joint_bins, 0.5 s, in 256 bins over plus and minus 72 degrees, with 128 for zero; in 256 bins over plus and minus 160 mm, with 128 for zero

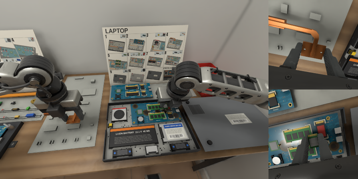R joints 61 50 -71 128 59 -93 72, 387 -173 59, 26 0 -97, 0 -100 0, 21. L joints 85 57 -91 127 -95 88 -110, 345 198 84, 0 0 -100, 1 -100 0, 48. Torso joints 367. Base. Head -6 46. Camera 120 -8 442, 69 -7 -72, -10 -100 0

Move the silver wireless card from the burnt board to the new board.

139 95 124 83 127 130 116 36 128 128 128 128 128 128 128 98 127 128 128 128 128 128
